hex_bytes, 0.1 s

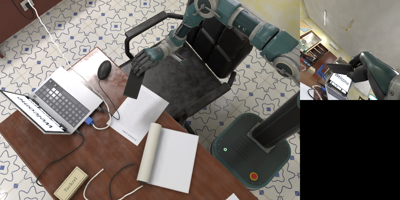R -59 1098 549, -73 33 -60, -17 -93 -32, 5, tips 15 41 123, 21 62 125, 4 61 125, -12 60 122, -27 60 109. Camera 1270, -1 93 36, 100 1 0

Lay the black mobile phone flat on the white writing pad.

91784584C83682F79CFFF800800800800800800800800800800800800800800800
